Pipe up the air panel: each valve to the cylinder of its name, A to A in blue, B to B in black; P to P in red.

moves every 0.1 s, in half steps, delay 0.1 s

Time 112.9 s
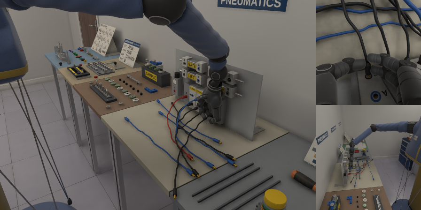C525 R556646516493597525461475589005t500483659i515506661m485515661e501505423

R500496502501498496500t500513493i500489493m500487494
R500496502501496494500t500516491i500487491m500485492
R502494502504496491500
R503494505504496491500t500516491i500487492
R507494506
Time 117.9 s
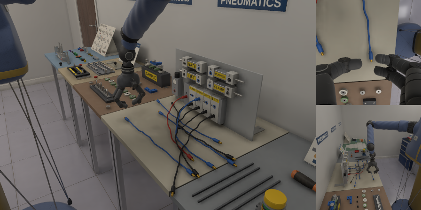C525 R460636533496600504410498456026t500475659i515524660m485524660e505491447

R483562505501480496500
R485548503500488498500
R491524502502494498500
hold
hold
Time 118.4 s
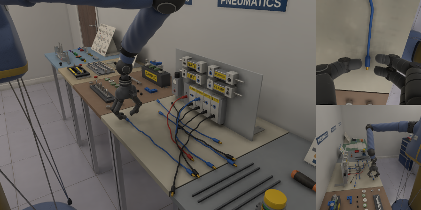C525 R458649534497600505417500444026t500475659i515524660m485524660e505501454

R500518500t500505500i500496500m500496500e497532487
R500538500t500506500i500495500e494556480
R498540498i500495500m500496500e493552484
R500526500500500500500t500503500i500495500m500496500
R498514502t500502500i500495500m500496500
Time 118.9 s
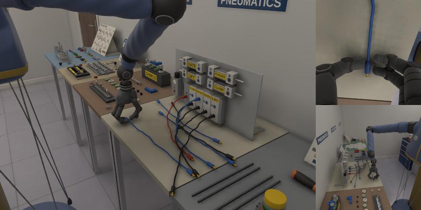C525 R458656534497600505417500444016t500481659i515519660m485520660e504509451

Rt500503500i500495500m500496500
Rt500503500i500496501m500496500
Rt500500501i500496501m500495500
Rt500498500i500496501m500501500
Ri500496501
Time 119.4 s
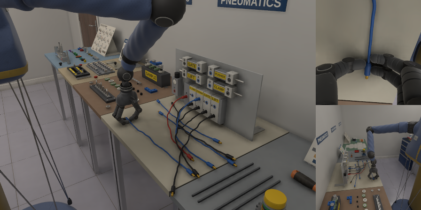C525 R458657534497600504417500444009t500483659i515513660m485515660e504511452

Ri500495501
Ri500495500
Ri500496500
Ri500496500
Ri500496501
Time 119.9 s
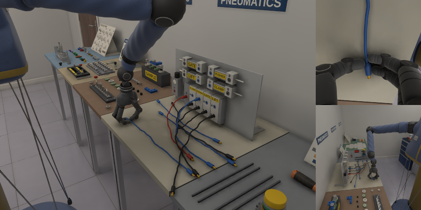C525 R458657534497600504417500444008t500481658i515507659m485517660e504511452

Rt500501500i500501501
Rt500505498i500499499m500497499
R498498502t500508497i500497498m500494498
R496484501t500510496i500494497m500492497
R496466499
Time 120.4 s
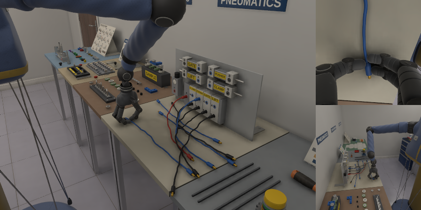C525 R458657534497600504417500444006t500483658i515506659m485517660e504511452

R496450497500510498500t500506498i500495498m500495498
R495442497501524496500t500503499i500497499m500496499
R495440497501532496500t500504498m500495498
R493442494501536496500t500505497i500495497e504470480
R493442494501536496500t500506497m500493497e503468486
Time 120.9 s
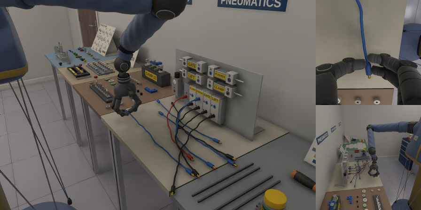C525 R457643533500600506408503460005t500484659i515506660m485517661e504505448

R493442494501536494500t500507497i500494497e502470492
R493442494501538494500t500508496i500493496m500492496e501470496
R491442494501538494500t500509495m500492496
R491442492499536496500i500493496
R491442492497536495500
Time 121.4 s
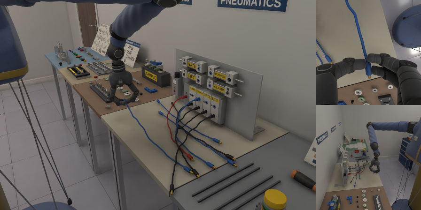C525 R456628531508599507400508494004t500484658i515506660m485516661e505496447

R491442492497538495500e503454523
R491442492497538493500e500444529
R491442494497538493500e499444526
R491446494497536495500e498456522
R493444493497536495500e496446522
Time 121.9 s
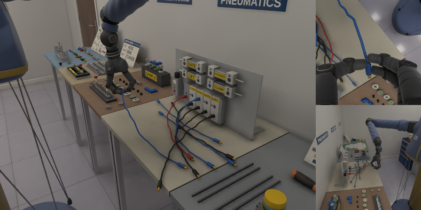C525 R455613529514599502405513529004t500484658i515506660m485516661e505483453

R501440494497538495500e493426525
R511448498495538495500e490414529
R524450505495538495500e487420522
R537464510495536495500e490450510
R547480512495536497500e496480501
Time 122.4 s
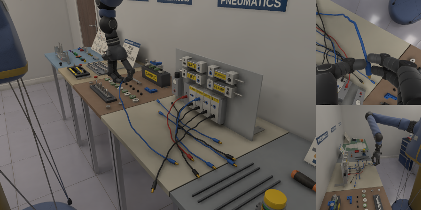C525 R459599528518598494422518560004t500484658i515506660m485516661e502464461

R550496514496538497500t500507497e500500500
R552504517497538495500t500504498i500495498m500495498e500504510
R549510518495536495500i500496498
R549512520495534497500
R561516523496526497500t500504498
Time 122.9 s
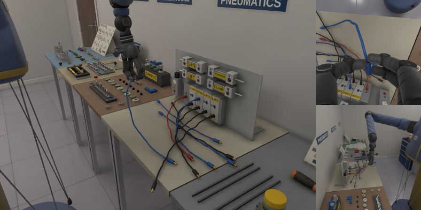C525 R473600532516597484447522582005t500484658i515506661m485517661e502461464

R576520526498516498500e504518501
R588524526500508498500t500505498e505520497
R592524529e504520501
R596526530t500506497i500495497m500494497e503520507
R596528530i500494497
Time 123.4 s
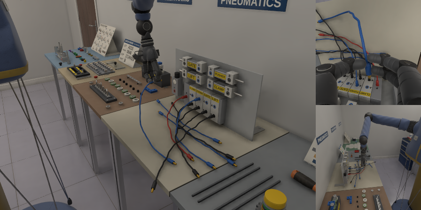C525 R496606539515597481457524587005t500484658i515506661m485517661e502466466

R594530532t500507496i500493496m500493496
R590536529t500508496m500492496
R583548525t500509495i500492495e505554515
R571558521m500492496e504556519
R554562513
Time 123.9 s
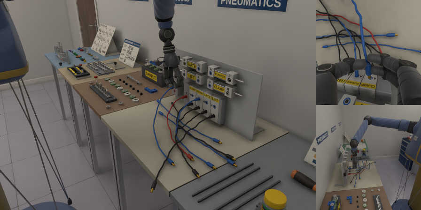C525 R521618546514597481457524587004t500484658i515506661m485516661e503475471

R539558510
R523548507
R514534503
R504516501
R498504500t500506497i500495497m500494497
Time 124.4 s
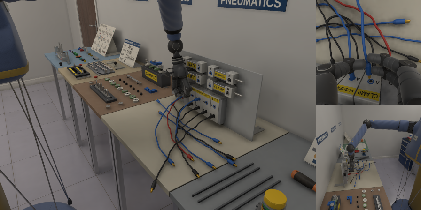C525 R530632548515597481457524587004t500484658i515506661m485516661e503486476

Rt500504499i500496498m500495498
hold
Rt500504498
R498496502
R501498506503504496500
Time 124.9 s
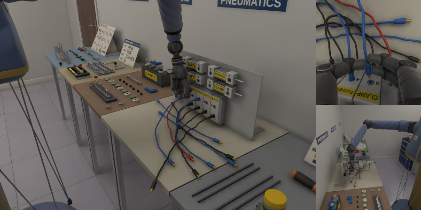C525 R530632548516597481457524587005t500484659i515506661m485516661e503486476

R505498513505508495500
R507500516503510495500
R507498514503508495500
R504500509
R503502505
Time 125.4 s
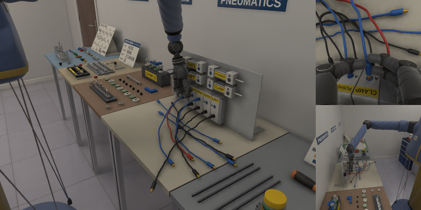C525 R533632551518597483464523590005t500484659i515506661m485516661e503487477

R504504503
R504504503
R503500505
R505496505
hold
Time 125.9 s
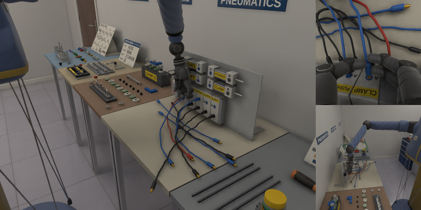C525 R534634552518597483464523590005t500484658i515506661m485516661e503489478

Rt500505498i500495497
Rt500506497m500494497
Rt500507497i500494496
Rt500508496i500492495m500492496
R500496502500498500500t500513493i500489493m500488494
R500498502498496500500t500516491i500486491m500486493
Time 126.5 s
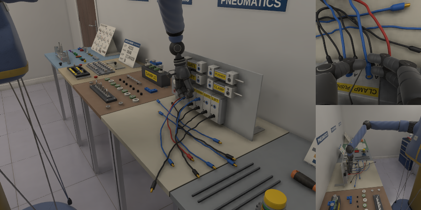C525 R535634552519597483463523590004t500484658i515506661m485516660e503489478

R502498502498492498500
R505496505498492498500m500486493
R509496508498494500500e501520504
R512496511
R512496511
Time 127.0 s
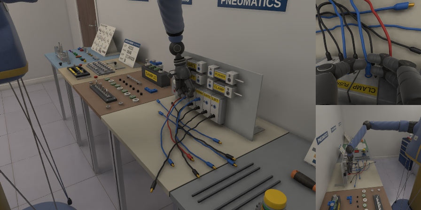C525 R536634552520596483458524588003t500485658i515505661m485515660e503490479

R516494513t500516491m500486493e498516510
R518496514e498516510
R514498511
R514496511i500486491
R512496511
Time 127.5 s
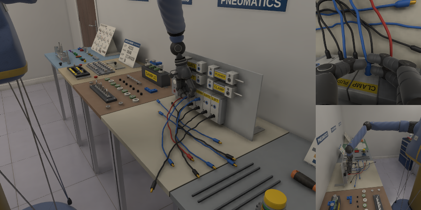C525 R537634553521596483457524587003t500485658i515505661m485515660e503492479

R507496507
R501496504
R498496502
R496496501
R494496501
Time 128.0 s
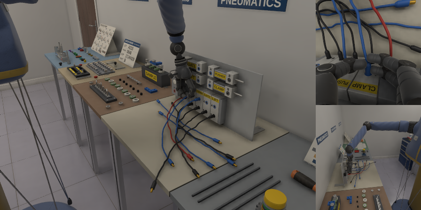C525 R537634553521596483458524587003t500485658i515505661m485515660e503492478

hold
R496496501
hold
hold
Rt500514491i500488492m500487493
R498498502t500506495i500499496m500495496
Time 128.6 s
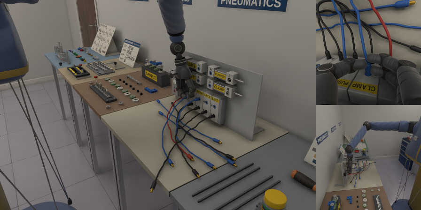C525 R537634553520596483458524588002t500485658i515505661m485515660e503492478

Rt500495500i500512499m500504499
R496496501t500490502i500517500m500508500
R494494501t500489502i500516499m500509500
R494492499500500500500t500493500i500509500m500508500
R490480500500496500500t500498499m500504500
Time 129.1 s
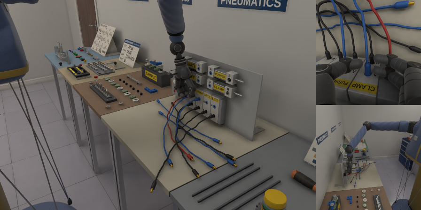C525 R536633553520596483458524588024t500475659i515522660m485523660e503492478

R482468498500492500500m500500501
R469462494502480500500t500501500m500499500
R460466486504468503500e505470456
R453474480504464503500m500499500e505470448
R451482478504464503500
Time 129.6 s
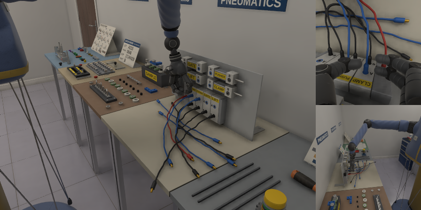C525 R529626551522597489443522579026t500475658i515524660m485524660e504485471

R450488477503464505500
R451490478503464505500
R448490483503464505500
R448486487503462505500
R448480495503462505500e499484467
